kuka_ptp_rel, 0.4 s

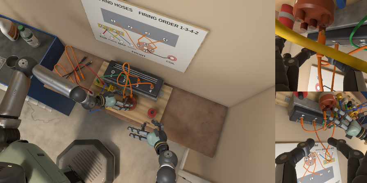R joints 107 65 -89 104 -55 28 -5, 593 -197 323, 32 69 -65, -88 46 6, 25, tips 0 -22 145, 23 102 130, 0 21 146, -23 103 129. L joints 98 37 -103 118 -44 -41 49, 627 29 176, 73 -33 -60, 35 93 -8, 6, tips 0 12 143, 23 -73 147, 0 -11 146, -23 -72 147. Torso joints 701. Base. Camera 459 -249 1309, 21 21 -96, 70 -72 0

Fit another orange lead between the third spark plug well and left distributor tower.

R: GRIP(26.0)
L: PTP_REL {A1 2.94, A2 -4.41, A3 2.21, A4 -4.24, A5 -11.69, A6 9.34, A7 6.75}
L: GRIP(0.0)
L: SET_thumb({thumb_x 0.0, thumb_y -2.6, thumb_z -2.4})
L: SET_index({index_x 0.0, index_y -1.9, index_z -0.7})
L: SET_middle({middle_x 0.0, middle_y 2.0, middle_z -2.6})
L: SET_ring({ring_x 0.0, ring_y -2.8, ring_z -0.8})
